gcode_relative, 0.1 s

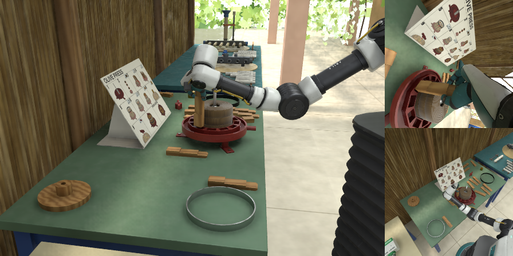R 521 -506 196, -46 -36 -81, 60 -80 1, 17, tips 15 25 124, 15 69 125, 6 45 63, -10 43 56, -22 42 51. Base. Camera 855 709 560, -23 -90 -36, -97 25 0

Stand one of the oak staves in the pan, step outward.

G91 G1 X0.0 Y-0.4 Z-0.5 A0.0 B0.0 C0.0 S2.1
